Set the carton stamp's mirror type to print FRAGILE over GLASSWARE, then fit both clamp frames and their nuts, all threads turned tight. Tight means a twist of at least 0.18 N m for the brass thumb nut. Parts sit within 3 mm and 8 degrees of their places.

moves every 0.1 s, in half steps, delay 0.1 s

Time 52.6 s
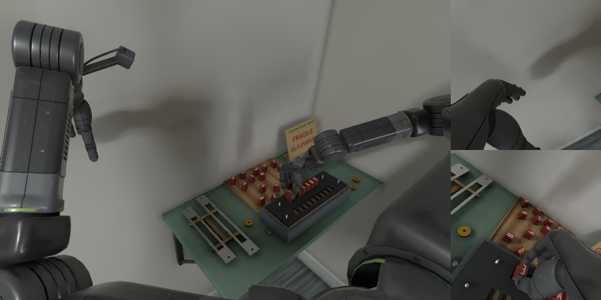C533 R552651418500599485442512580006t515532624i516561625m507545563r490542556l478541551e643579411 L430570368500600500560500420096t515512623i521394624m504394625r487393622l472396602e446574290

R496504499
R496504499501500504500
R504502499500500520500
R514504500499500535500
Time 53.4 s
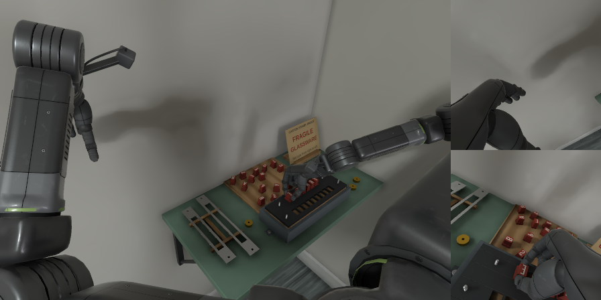C533 R553654418480597487443499582006t515532624i516560625m507545563r490542556l478541551e651580407 L430570368500600500560500420096t515512623i521394624m504394625r487393622l472396602e447574290

R501502499
hold
hold
Rt502510497i501491497r500501500
Rt500502499i500498499r500501500
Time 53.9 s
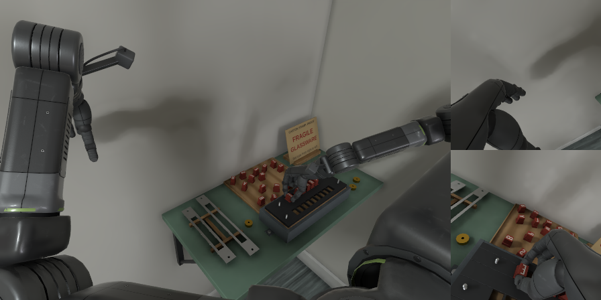C533 R553655418480597487443499582006t515532624i516561625m507545563r490543556l478541551e651581407 L430570368500600500560500420096t515512623i521394624m504394625r487393622l472396602e447574290

Rt500499500i500501500r500499500
Rt500498500i500501500r500499500
Rt500498500i500502500
R500498497t500498500i500502500
R500490497t500496500i500505500m500500502r500499502l500499501
R499480499t500496500m500499505r500498503l500499504
R499462504501498499500t500498500i499503500m500499504r500499506l500499503
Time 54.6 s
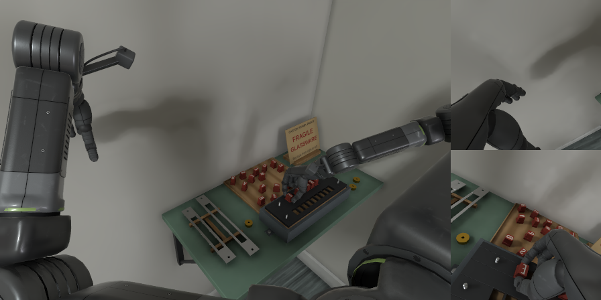C533 R553654418480597487443499582011t515528624i516565625m507545563r490541557l478541552e651581407 L430570368500600500560500420096t515512623i521394624m504394625r487393622l472396602e446574290

R497448511503496497500m500499507l501498504
R492448531506490494500m500500503r500500503l501499504
R486460555508484489500r500500502l501499504e478470517
R479476580514478483500m499500502r500500502
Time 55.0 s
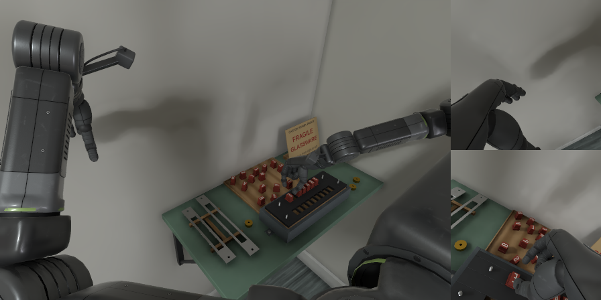C533 R552646422483598488440499580014t515526624i515568626m507543570r490540562l479539556e652577407 L430570368500600500560500420096t515512623i521394624m504394625r487393622l472396602e446574290

R474490594518474481500r500500502l500500502
R472498601519470480500r500500502
R472504604522468480500m500500502r500500502
R474520602524470484500m500500502
